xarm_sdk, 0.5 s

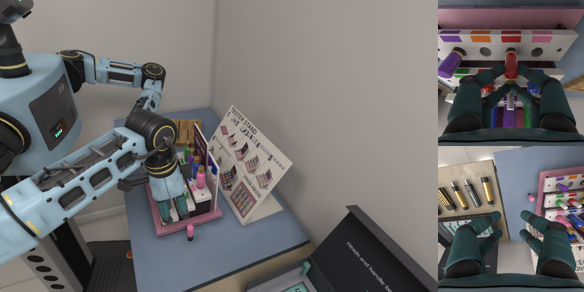R 453 -271 311, 15 3 -99, -20 98 0, 30, tips 18 -23 131, 19 23 131, -19 23 131, -19 -23 131. L 389 28 116, 42 12 -90, -29 96 -1, 16, tips 19 16 130, 19 -16 130, -19 -6 130, -19 5 130. Base. Camera 490 -622 767, 11 78 -61, 99 -9 7
right.set_servo_cartesian([452.6, -270.8, 310.5, -179.9, 8.6, -168.6])
right.set_gripper_position(230)
right.move_thumb(18.1, -23.4, 130.6)
right.move_index(18.6, 23.0, 131.1)
right.move_middle(-18.6, 23.2, 130.6)
right.move_ring(-18.6, -23.1, 130.9)
left.set_servo_cartesian([389.4, 28.4, 115.9, -179.3, 25.6, -162.8])
left.set_gripper_position(119)
left.move_thumb(18.7, 16.1, 130.3)
left.move_index(18.6, -15.7, 129.9)
left.move_middle(-18.6, -6.3, 130.1)
left.move_ring(-18.6, 5.0, 130.1)
base.move(0.0, 0.0, 0.0)

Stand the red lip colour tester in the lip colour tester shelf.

right.set_servo_cartesian([452.7, -270.7, 310.6, -179.9, 8.6, -168.6])
right.set_gripper_position(228)
right.move_thumb(18.1, -23.4, 130.5)
right.move_index(18.6, 22.6, 131.0)
right.move_middle(-18.6, 23.3, 130.6)
right.move_ring(-18.6, -23.2, 130.9)
left.set_servo_cartesian([389.6, 28.4, 115.5, -179.3, 25.7, -162.7])
left.set_gripper_position(268)
left.move_thumb(18.8, 24.5, 130.9)
left.move_index(18.6, -24.9, 131.1)
left.move_middle(-18.6, -21.7, 130.4)
left.move_ring(-18.6, 22.0, 130.8)
base.move(0.1, 0.0, 0.0)
